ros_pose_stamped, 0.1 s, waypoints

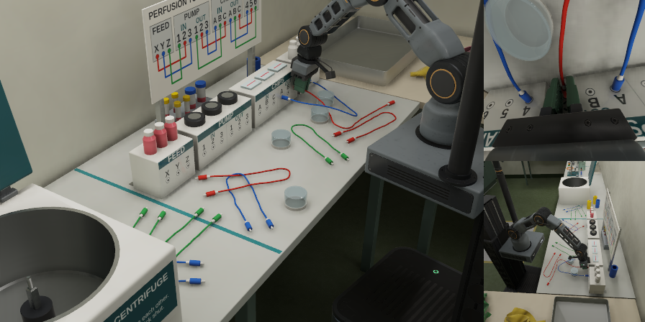R 607 -61 54, 17 4 -98, -18 98 1, 11. Base. Camera -544 1386 903, 60 -60 -53, -72 -70 -2
pose: {position: {x: 0.6074, y: -0.0612, z: 0.0543}, orientation: {x: -0.090, y: 0.992, z: 0.012, w: 0.088}}
gripper: {position: 0.0106}
base: {forward: 0.0000, left: 0.0000, turn_left: 0.000}

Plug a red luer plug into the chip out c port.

pose: {position: {x: 0.6192, y: -0.0599, z: 0.0542}, orientation: {x: -0.088, y: 0.991, z: 0.008, w: 0.097}}
gripper: {position: 0.0003}
